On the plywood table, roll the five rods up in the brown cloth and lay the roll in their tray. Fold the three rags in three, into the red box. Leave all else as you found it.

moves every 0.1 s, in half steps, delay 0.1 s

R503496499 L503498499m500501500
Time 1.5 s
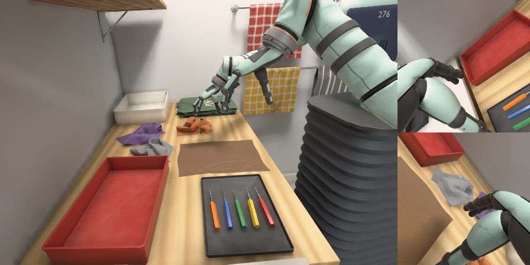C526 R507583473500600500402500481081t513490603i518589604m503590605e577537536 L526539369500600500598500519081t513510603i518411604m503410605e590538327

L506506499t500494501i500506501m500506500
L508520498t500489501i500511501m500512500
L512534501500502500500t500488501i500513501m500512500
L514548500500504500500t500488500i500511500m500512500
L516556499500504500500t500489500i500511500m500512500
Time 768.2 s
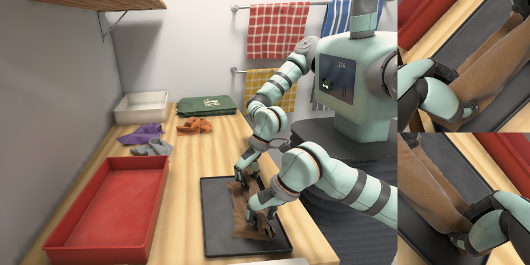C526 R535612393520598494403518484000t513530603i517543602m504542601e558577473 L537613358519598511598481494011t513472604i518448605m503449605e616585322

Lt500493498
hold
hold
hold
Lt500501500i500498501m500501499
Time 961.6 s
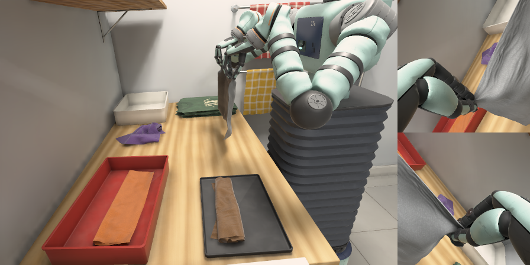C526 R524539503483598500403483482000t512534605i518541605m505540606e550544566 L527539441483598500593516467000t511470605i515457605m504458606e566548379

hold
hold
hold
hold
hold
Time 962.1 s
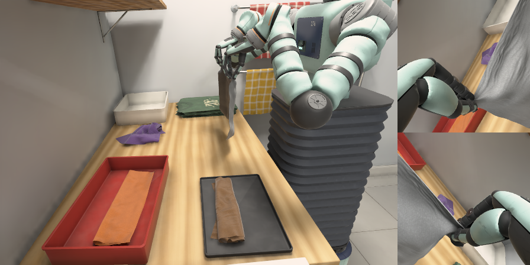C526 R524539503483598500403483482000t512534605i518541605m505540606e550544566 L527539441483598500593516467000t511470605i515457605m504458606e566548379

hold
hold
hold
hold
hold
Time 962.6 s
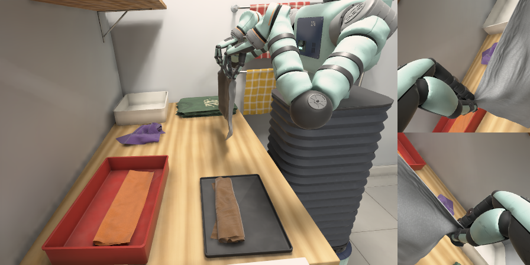C526 R524539503483598500403483482000t512534605i518541605m505540606e550544566 L527539441483598500593516467000t511470605i515457605m504458606e566548379

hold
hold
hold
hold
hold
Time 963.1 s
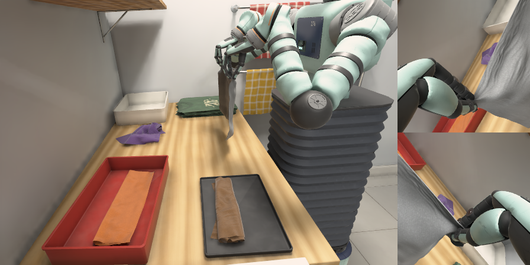C526 R524539503483598500403483482000t512534605i518541605m505540606e550544566 L527539441483598500593516467000t511470605i515457605m504458606e566548379

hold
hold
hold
B496500500
B483500500
B469500500
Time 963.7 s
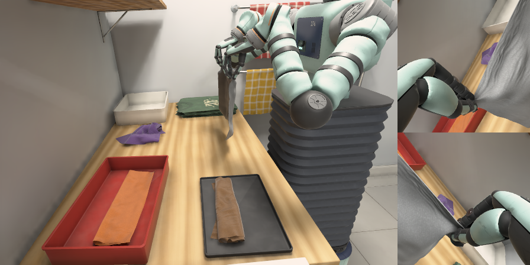C526 R524539503483599500403483482000t512534605i518541605m505540606e551544567 L527539441483599500593516467000t511470605i515457605m504458606e567548379

B462500499
B464500499
B474500500
hold
L475506497499500497500
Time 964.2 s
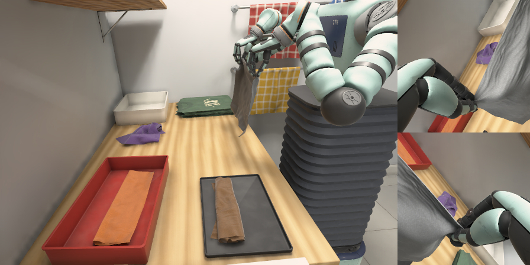C526 R546538504481598500403482482000t512534605i518541605m505540606e568544568 L548538443481598499593517467000t511470605i515457605m504458606e584548380

hold
hold
L512494501
hold
hold
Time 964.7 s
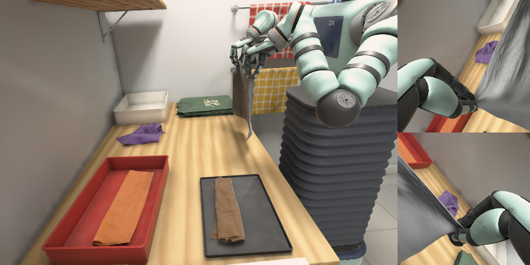C526 R541540504483599500403483482000t512534605i518541605m505540606e568544568 L544539442483599500593516467000t511470605i515457605m504458606e584548380

hold
hold
hold
L503496499
hold
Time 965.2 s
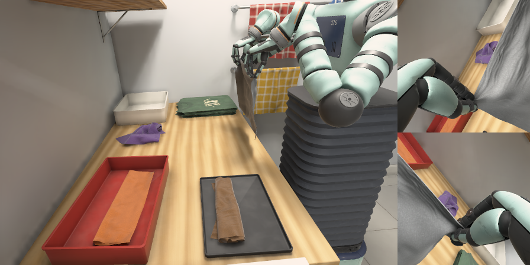C526 R542539504483599500403483482000t512534605i518541605m505540606e569544567 L545539442483599500593516467000t511470605i515457605m504458606e584548380

hold
R504496501
L500498500
hold
hold
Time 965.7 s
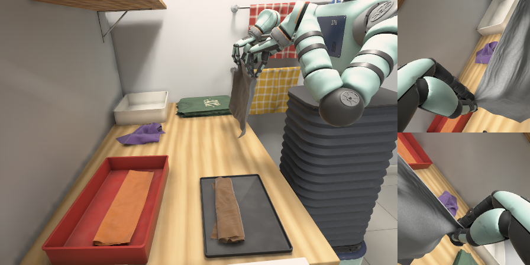C526 R543539504482598500403483482000t512534605i518541605m505540606e568544568 L545539442483598499593516466000t511470605i515457605m504458606e584548380

hold
hold
hold
hold
hold
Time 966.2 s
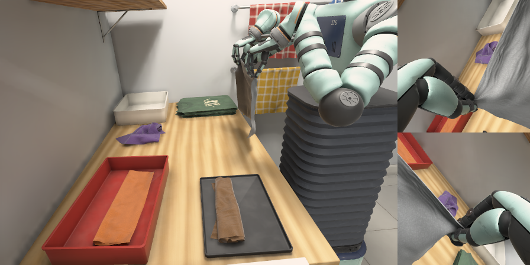C526 R543539504483598500403483482000t512534605i518541605m505540606e568544568 L545539442483598499593516466000t511470605i515457605m504458606e584548380

hold
hold
hold
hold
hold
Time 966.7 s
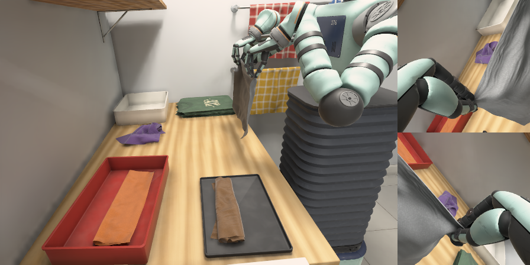C526 R543539504483598500403483482000t512534605i518541605m505540606e568544568 L545539442483599499593516466000t511470605i515457605m504458606e584548380

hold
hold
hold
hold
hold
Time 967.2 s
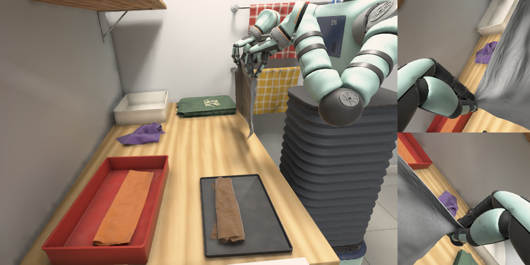C526 R543539504483598500403483482000t512534605i518541605m505540606e568544568 L545539442483599499593516466000t511470605i515457605m504458606e584548380

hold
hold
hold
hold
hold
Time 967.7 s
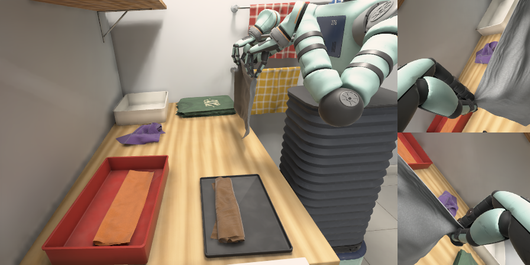C526 R543539504483598500403483482000t512534605i518541605m505540606e568544568 L545539442483599499593516466000t511470605i515457605m504458606e584548380

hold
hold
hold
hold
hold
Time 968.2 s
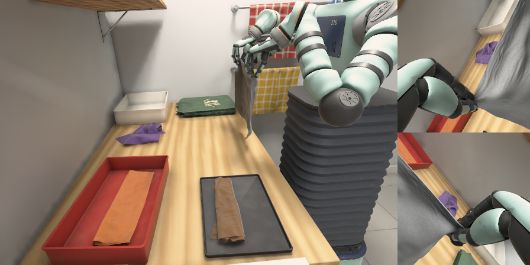C526 R543539504483598500403483482000t512534605i518541605m505540606e568544568 L545539442483599499593516466000t511470605i515457605m504458606e584548380

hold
R503508499 L502508501
R503522499499500497500e525542485 L502522501499500497500
R500532500501500496500e534554482 L500534500501500496500
R498540499501500496500e542560481 L497540501501500496500
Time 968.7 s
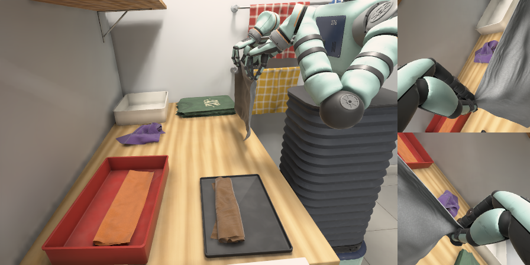C526 R543543504484599500403484482000t512534605i518541605m505540606e573551565 L545543443484599500593515466000t511470605i515457605m504458606e588553382

R496542499499500497500e545554487 L494542501499500497500
R487540501e541542494 L488540499
R478534500e529526501 L478534500
R470528498e516510509 L470528498
R463522501e508500513 L462524498499500502500
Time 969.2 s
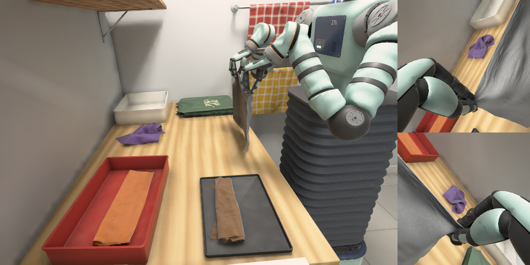C526 R539553503486599500402486482000t512534605i518541605m505540606e581560563 L542553443486599500593513466000t511470605i515457605m504458606e594561385

R461520500499498504500e507504507 L460520499499500504500
R460518499e504502505 L460516499
R460516499499500504500e497494508 L461514497499500504500
R460516499 L461514497
R461518500499500504500 L461518497501500506500
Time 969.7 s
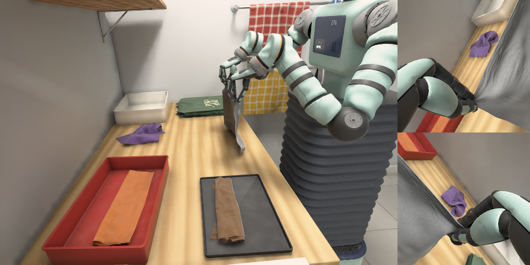C526 R528560503484599500403485482000t512534605i518541605m505540606e582560565 L530560442484599499593514466000t511470605i515457605m504458606e595562387

R463520501498500506500 L462522498501500506500
R464524499498500506500 L464524499501500506500
R464526499498500506500 L466524501501500506500
R466526501498500506500 L467524499501500506500
R467524499498500506500 L465524498500500507500
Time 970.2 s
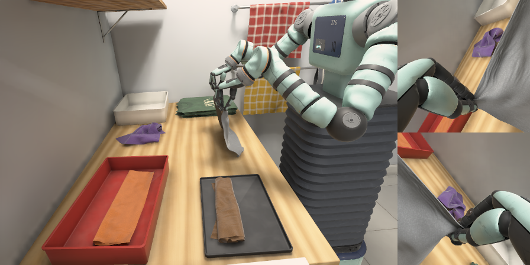C526 R517567502481598499403481482000t512534605i518541605m505540606e581559566 L519567442481598499592518466000t511470605i515457605m504458606e595563388

R467524499501498506500 L465526498
R466526501501498506500 L467526499499500504500
R464526499498500506500 L467526499500500507500
R466526501498500506500 L468526497500498507500
R467528502500500507500 L468526497500500507500
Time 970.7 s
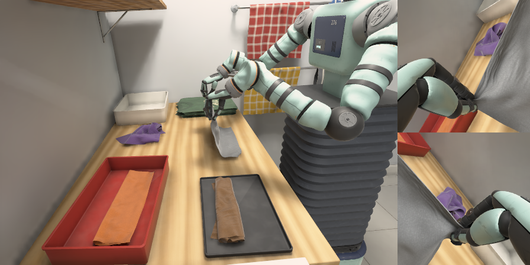C526 R507575502477597499404477482000t512534605i518541605m505540606e580558566 L509575441476597499591522466000t511470605i515457605m504458606e594563389

R468528500499500509500 L467526499500500507500
R467528499499500509500 L468528500502500508500
R467528499499500509500 L470528498502500508500
R470528498499500509500 L468528497500500510500
R468530500500500510500e490496493 L468528497500500510500
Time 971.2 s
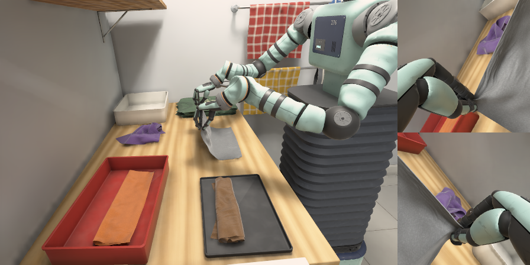C526 R497584502470596499406471482000t512534605i518541605m505540606e579558564 L500584441470595499590528466000t511470605i515457605m504458606e593563391

R468528500500500510500 L470528498500500507500
R470528501499500509500 L470530498500500507500
R470528498499498509500 L470528498500498510500
R468530500499498509500 L470528498500498510500
R470530501498500510500 L471530499500500510500
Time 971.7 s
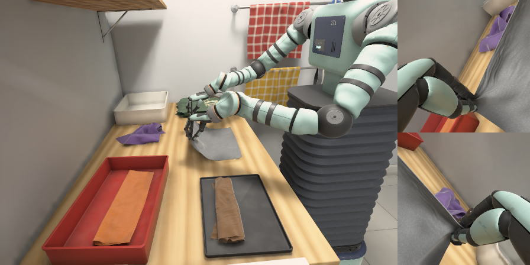C526 R488594501463593499409464482000t512534605i518540605m505540606e577558560 L490594440463593498588534466000t511470605i515457605m504458606e590563395

R471532499499500512500 L471530499499500512500
R471532499499500512500 L470530498499500512500
R473530501499500512500 L471530497500500510500
R473530501499500512500 L472532498500500510500
R471532499499500512500 L472530498499498512500
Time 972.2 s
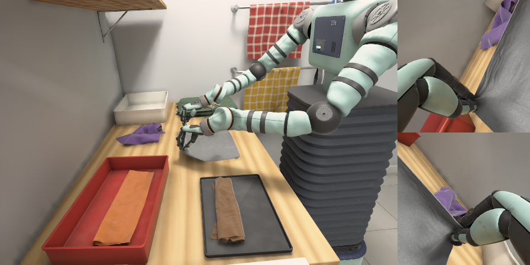C526 R479603501455589498412455482000t512534605i518540605m505540606e576559552 L481604440455589498584542466000t511470605i515457605m504458606e587563402

R473530501500500510500 L472528498500498510500
R479522502499500509500 L478522500502500508500
R487514501 L487514501500500507500
R494506501501500503500 L494504501
hold
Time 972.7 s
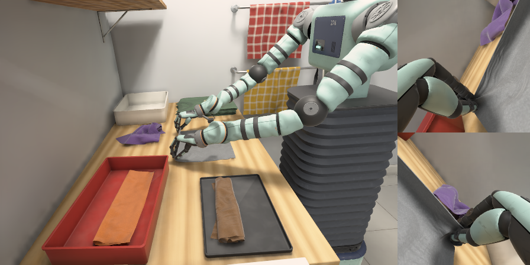C526 R472612500448585498416448483000t512534605i518540605m505540606e574559541 L474612440448585498580549466000t511470605i515457605m504458606e582561412

hold
hold
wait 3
L504494498
hold
hold
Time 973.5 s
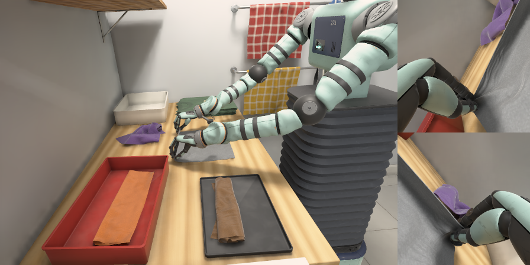C526 R471612501447585498416448482000t512534605i518540605m505540606e574559540 L474612440447585498580549466000t511470605i515457605m504458606e582561412

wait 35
Rt502520492 L501498498t503480493
R501496503499500502500t501513495i499494497m499499498 L499498497t503486495i502508497m500501498
R498496503t501499498i500508501m499509500 L498498499501500503500t502499498i502495500m500492499
R498496503499500502500t500489499i499514500m499513500 L497498498t501507499i502492499m500486500
R498496503t500487500i499517501m499512500 L497498498t501509500i501487500m500487500
